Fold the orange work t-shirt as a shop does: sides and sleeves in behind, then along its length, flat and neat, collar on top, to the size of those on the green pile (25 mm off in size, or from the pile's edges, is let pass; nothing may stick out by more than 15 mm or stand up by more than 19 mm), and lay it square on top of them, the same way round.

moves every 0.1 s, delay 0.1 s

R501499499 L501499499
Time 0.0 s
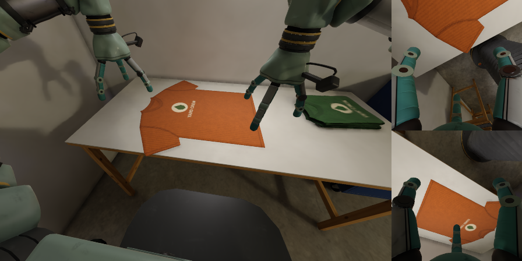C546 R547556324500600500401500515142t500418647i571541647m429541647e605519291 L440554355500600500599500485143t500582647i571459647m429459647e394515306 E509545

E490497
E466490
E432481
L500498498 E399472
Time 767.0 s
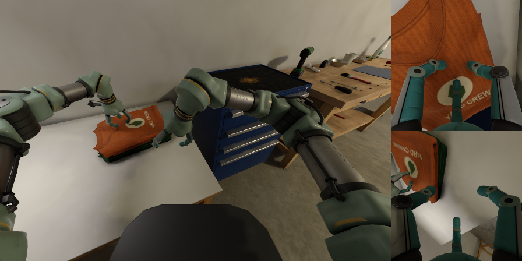C543 R475586334458588524523536409089t500447647i545526646m454526647e566555322 L399611391489596525450473582046t500531647i527484647m473484647e392546306 E500542

L501508498
L501509498
L500508498
L500506499
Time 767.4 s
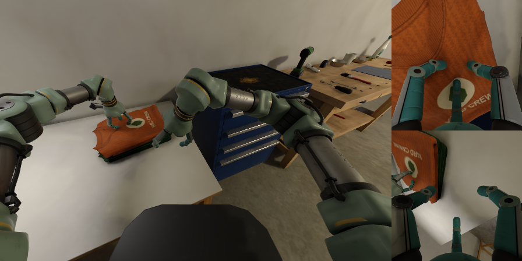C543 R475586334458588524523536409089t500447647i545526646m454526647e566555322 L399614391489596525450473582046t500531647i527485647m473485647e392547307 E500542

Lm499499500
hold
Li501499500
hold
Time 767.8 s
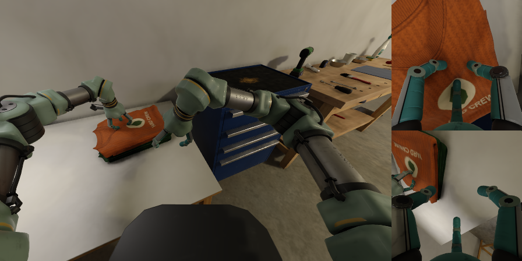C543 R474586335458588524523536410089t500447647i545526646m454526647e566555322 L398615391489596525450473582045t500531647i526485647m474485646e392548307 E500542

hold
Lm499498500
hold
Lm498498501
L500501498i501498501
L501497499
L501493499
L502488499
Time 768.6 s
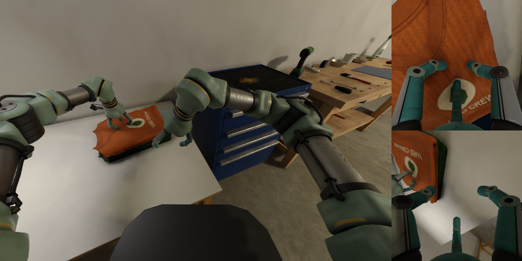C543 R474586335458588524523536410089t500447647i545526646m454526647e566555322 L398615391489596525450473582046t500531647i527485646m473485646e392548307 E500542

L502485499m499498501
L502483499
L502483499i500501500m501500500
L502483500m501501500
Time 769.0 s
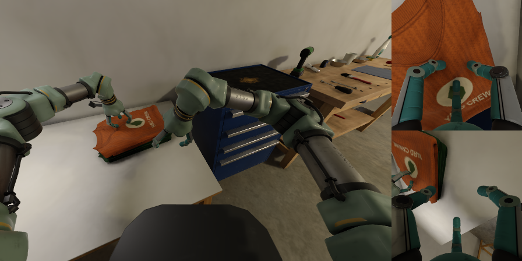C543 R475586334458588524523536409089t500447647i545526646m454526647e566555322 L399611391489596525450473582048t500531647i527483647m472483647e392546307 E500542

L502484500
L502484500
L502485499
L501488499
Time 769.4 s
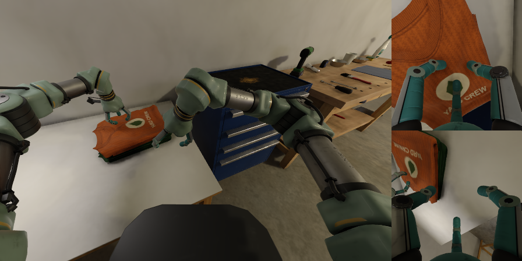C543 R475586334458588524523536409089t500447647i545526646m454526647e566555322 L399606391489596525450473582047t500531647i527484647m473484647e393544307 E500542

hold
hold
hold
L505497502502500501500
L508495506503500502500i499500500m501501500
